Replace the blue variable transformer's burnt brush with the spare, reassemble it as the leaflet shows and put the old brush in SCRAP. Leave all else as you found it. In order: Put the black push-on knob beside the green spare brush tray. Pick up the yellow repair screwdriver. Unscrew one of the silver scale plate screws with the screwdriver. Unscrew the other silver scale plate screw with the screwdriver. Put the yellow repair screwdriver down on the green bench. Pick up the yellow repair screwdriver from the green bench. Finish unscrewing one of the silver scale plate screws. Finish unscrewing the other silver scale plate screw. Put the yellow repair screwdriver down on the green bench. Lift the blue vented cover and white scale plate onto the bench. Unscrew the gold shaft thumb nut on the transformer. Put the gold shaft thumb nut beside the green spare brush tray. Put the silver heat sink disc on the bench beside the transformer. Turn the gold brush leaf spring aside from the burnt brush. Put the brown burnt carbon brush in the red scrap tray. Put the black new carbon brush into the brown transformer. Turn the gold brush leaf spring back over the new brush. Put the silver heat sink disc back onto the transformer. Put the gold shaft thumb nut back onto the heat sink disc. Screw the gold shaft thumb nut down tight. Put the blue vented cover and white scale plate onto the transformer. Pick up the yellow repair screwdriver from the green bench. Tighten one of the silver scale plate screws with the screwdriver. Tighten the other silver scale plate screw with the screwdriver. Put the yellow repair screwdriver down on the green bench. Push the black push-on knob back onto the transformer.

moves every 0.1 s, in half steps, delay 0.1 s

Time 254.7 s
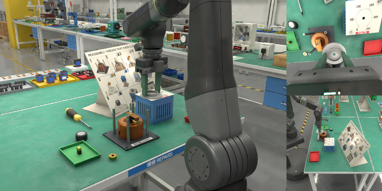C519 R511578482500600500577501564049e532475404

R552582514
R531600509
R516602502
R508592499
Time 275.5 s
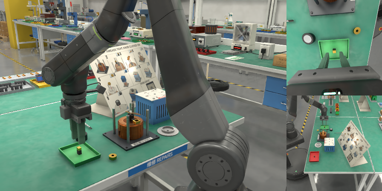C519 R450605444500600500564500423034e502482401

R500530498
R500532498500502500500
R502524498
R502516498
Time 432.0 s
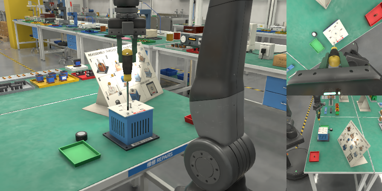C519 R488545461500600500597500525031e540472385

R498498500500386500500
R500498498500386500500
R500500498500386500500
R500500498500384500500
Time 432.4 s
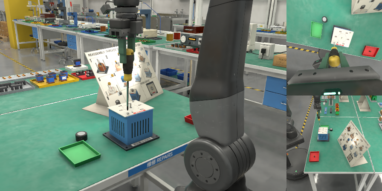C519 R488545461500600500545500589031e540472385

R500498498502384500500
R500498498502386500500
R500500498500386498500
R500504498500386498500
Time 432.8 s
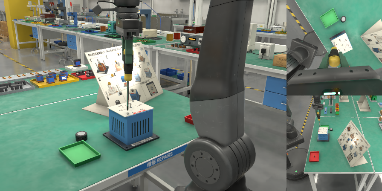C519 R488545461500600500462500592031e540472385

R500506498500392500500
R502510498500426500500
R500514500500468500500
R500512500500508500500
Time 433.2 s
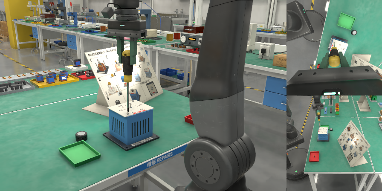C519 R488546460500600500410500543031e540472385

R500506498500540500500
R500504498500576500500
R500504498500604500500
R498504500500618500500
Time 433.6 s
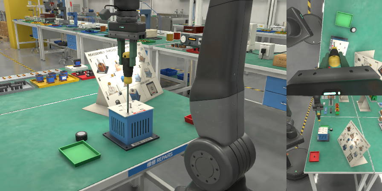C519 R488547461500600500424500565031e540472385

R498504500500622500500
R498504500500622500500
R500504500502622502500
R500504500502622502500
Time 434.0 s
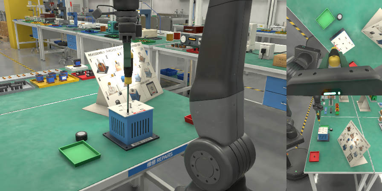C519 R488547461500600500502500600031e539472385

R500504502500622500500
R500504502500622500500
R500504502502622500500
R500504500502622500500
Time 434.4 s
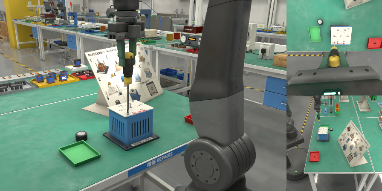C519 R488547461500600499579500561031e539473386

R500504500502622500500
R502504500502622500500
R502504500502622500500
R502504500502622500500
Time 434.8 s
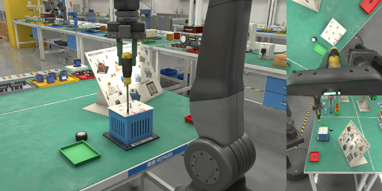C519 R488547461500600499597500477031e539472386

R500504500502622498500
R500504500502622498500
R502504500502622498500
R502504500502622500500
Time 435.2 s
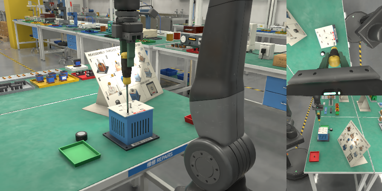C519 R488547461500600500543500410031e539472385

R502504500500616498500
R500504500500592498500
R500504500502562498500
R500504498502532498500
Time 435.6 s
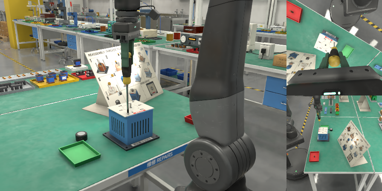C519 R488547461499600499465499407031e539472385

hold
R502504500
hold
R502502500
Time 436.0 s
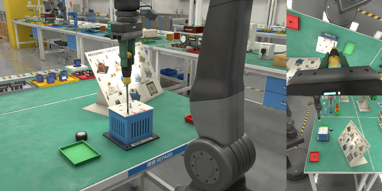C519 R488547460499600500452500412031e540472385

R500496500500496498500
R500488500500482498500
R502484498502444498500
R500488498502408500500
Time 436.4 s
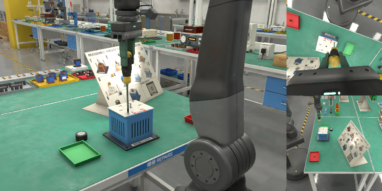C519 R488547461500600500458500409031e540473385

R500492500500390500500
R500496500500386500500
R500500500500386500500
R500500498500386500500
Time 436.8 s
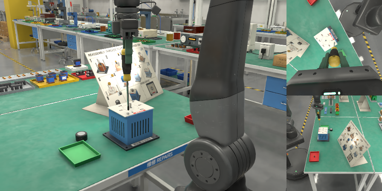C519 R488545461500600500532500405031e540472385

R500500500500386500500
R500498500500386500500
R498498500500386498500
R498498498500384498500
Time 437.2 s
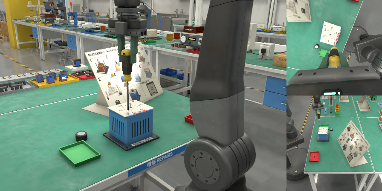C519 R488545461500600500592501461031e540472385

R498500498500384500500
R500500498500386500500
R500500498500386500500
R500498498500386500500
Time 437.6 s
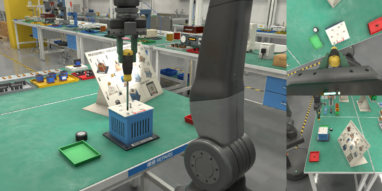C519 R488545461500600500589500545031e540472385

R500498498500386500500
R500498498500386500500
R500500498502386500500
R500500498502384500500
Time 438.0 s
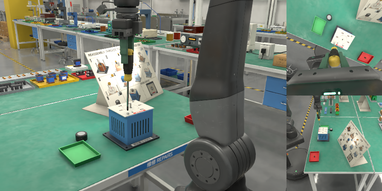C519 R488545461500600500525500597031e540472385

R500498498500384498500
R500498498500386498500
R500504498500386500500
R502508498500392500500
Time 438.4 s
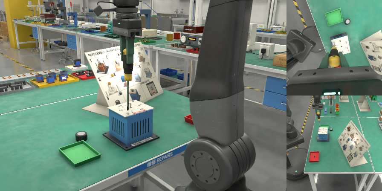C519 R488545461500600500443500582031e540472385

R500512498500428500500
R500514500502470500500
R500510500502508500500
R500504498500538500500
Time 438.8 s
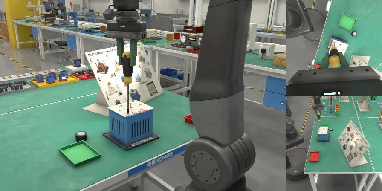C519 R488547461500600500409500541031e540472385

R500504500500574500500
R500504500500604500500
R500504500500620500500
R498504500500622500500
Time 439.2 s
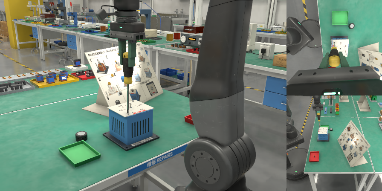C519 R488547461500600500439500579031e539472385

R498504500500622500500
R500504500502622500500
R500504500502622502500
R500504502502622502500
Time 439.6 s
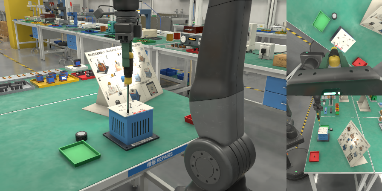C519 R488547460500600500524500597031e539472386

R500504502502622500500
R500504502502622500500
R500504502502622500500
R500504502502622500500
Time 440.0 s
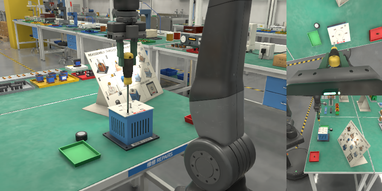C519 R488548461500600499591500542031e539473386

R502504502502622500500
R502504500502622500500
R502504500502622498500
R500504500502622498500
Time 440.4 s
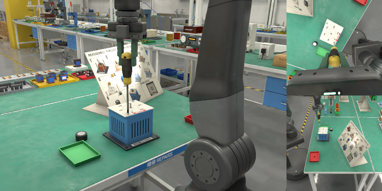C519 R488548461499600499590500456031e539472386

R502504500502622498500
R502504500502622498500
R502504500502622498500
R502504500502616498500
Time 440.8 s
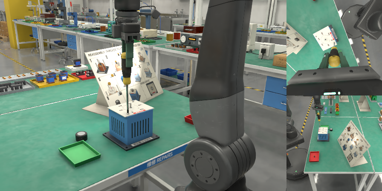C519 R488548461499600499521500402031e539472385

R502504500502590498500
R502502500500560498500
R500496500
R500488498502494498500
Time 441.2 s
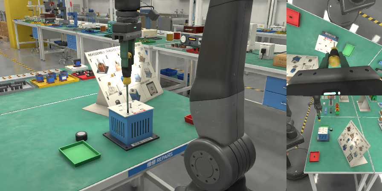C519 R488548461499600500457499410031e540472385

R502484498502448498500
R502488498500408500500
R500494500500390500500
R498496500500386500500
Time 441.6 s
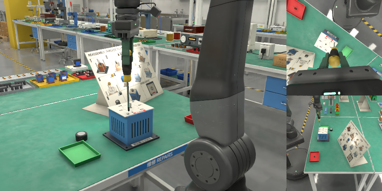C519 R489545461500600500489500401031e540472385

R498498500500386500500
R500500500500386500500
R500500500500386500500
R500498500500384500500
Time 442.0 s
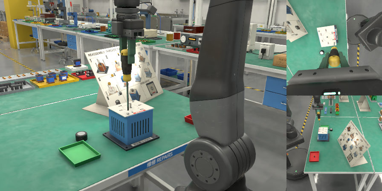C519 R488545461500600500568500427031e540472385

R500498498500384500500
R500500498500386500500
R498500498500386498500
R498498498502386498500
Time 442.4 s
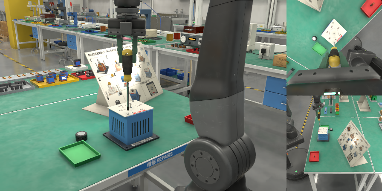C519 R488545461500600500600500504031e540472385

R500498498500386500500
R500498498500386500500
R500500500500386500500
R500500498500384500500
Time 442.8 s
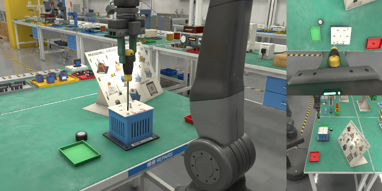C519 R488545461500600500563500578031e540472385

R500500498500384500500
R500498498500386500500
R500498498502386500500
R500500498502386500500
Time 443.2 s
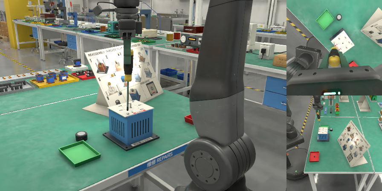C519 R488545461500600500482500598031e540472385

R500502498500386500500
R500506498500392500500
R500512498500426500500
R500514498502466500500
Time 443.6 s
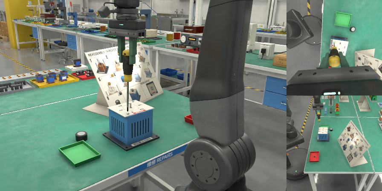C519 R488546461500600500415500553031e540472385

R500510500500488500500
hold
R500504498500500500500
hold
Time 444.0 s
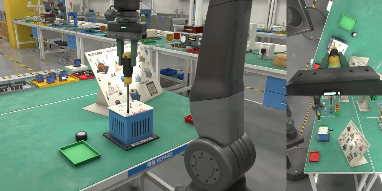C519 R488548461500600500408500538031e539472385

R500504498500504500500
R500504500500520500500
R500504500500544500500
R500504500500576500500
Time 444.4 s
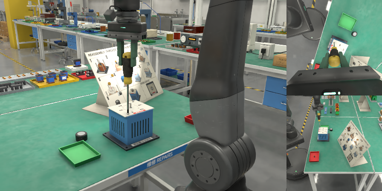C519 R488548461500600500410500543031e540472385

R498504500500604500500
R498504500500620500500
R498504500500622500500
R500504500500622502500
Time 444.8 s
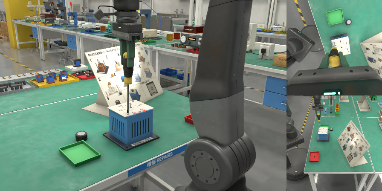C519 R488548461500600500459500591031e539472385

R500504502502622502500
R500504502502622500500
R498504502502622500500
R500504502502622500500
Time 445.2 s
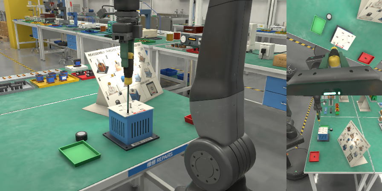C519 R488548461500600500545500589031e539473386

R500504502502622500500
R502504502502622500500
R502504502502622500500
R502504502502622500500
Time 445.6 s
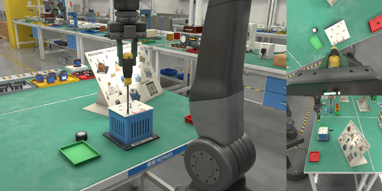C519 R488548461500600499598500521031e539473386

R500504500502622498500
R500504500502622498500
R502504500502622498500
R502504500502622498500
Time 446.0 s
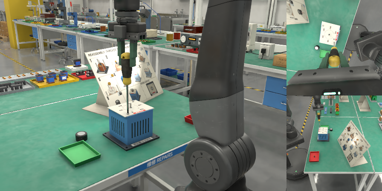C519 R488548461500600499578500437031e539473386

R502504500502622498500
R502504500502622498500
R502504500502616498500
R502504500502590498500
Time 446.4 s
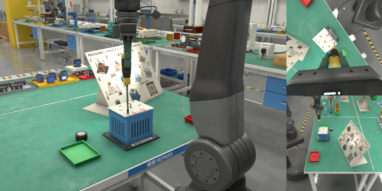C519 R488548461499600499499499400031e539472385

R502502500502560498500
R502496500
R502488500502494498500
R502484500502448498500
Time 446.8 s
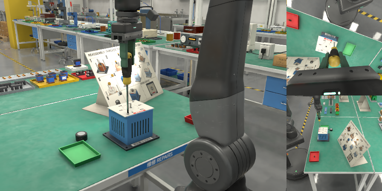C519 R488548461499600500454499411031e540473385

R500488498500408498500
R498494498500390500500
R498496500500386500500
R500498500500386500500
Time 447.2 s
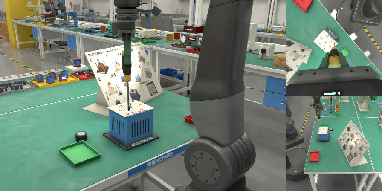C519 R489545461500600500511500401031e540472385

R500500500500386500500
R500500500500386500500
R500498500500384500500
R500498498500384498500
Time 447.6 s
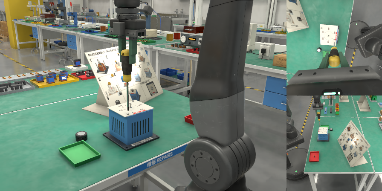C519 R488545461500600500582500443031e540472385

R500500498500386498500
R498500498500386500500
R498498500500386500500
R500498498500386500500
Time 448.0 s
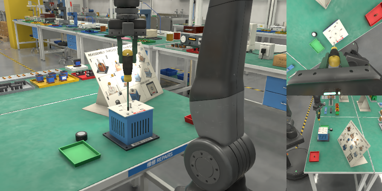C519 R488545461500600500597500525031e540472385

R500500498500386500500
R500500498500386500500
R500498498500384500500
R500498498502384500500
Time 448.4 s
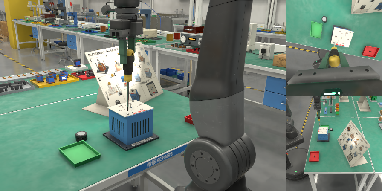C519 R488545461500600500545500589031e540472385

R500498498502386500500
R500500498500386498500
R500500498500386498500
R500502498500386500500
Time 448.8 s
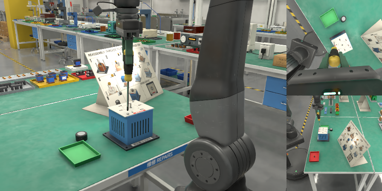C519 R488545461500600500462500592031e540472385

R500506498500392500500
R500512498500426500500
R500516498500468500500
R500510498500508500500
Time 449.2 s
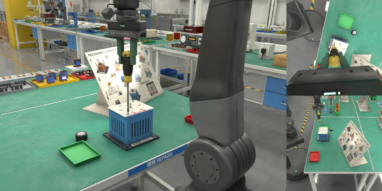C519 R488547461500600500410500543031e540472385

R500504500500540500500
R500504500500576500500
R500504500500604500500
R500504500500616500500
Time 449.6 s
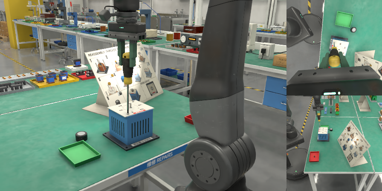C519 R488548461500600500424500565031e539472385

R500504500500620500500
R500504500502622500500
R500504500502620500500
R500504500502620500500
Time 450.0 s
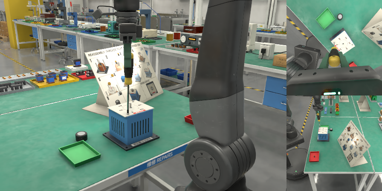C519 R488548461500600500501500600031e539472386

R500504502502622500500
R500504502502622500500
R500504502502620500500
R500504502502620500500
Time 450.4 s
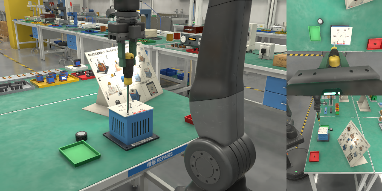C519 R488548461500600499578500563031e539473386

R500504502502620500500
R502504502502620500500
R502504502502622500500
R502504500502622498500
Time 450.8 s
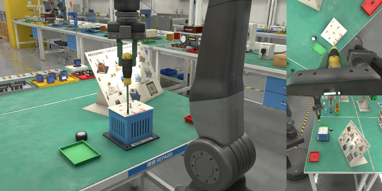C519 R488548461500600499598500481031e539473386

R500504500502622498500
R502504500502624498500
R502504500502618498500
R502504500502594498500
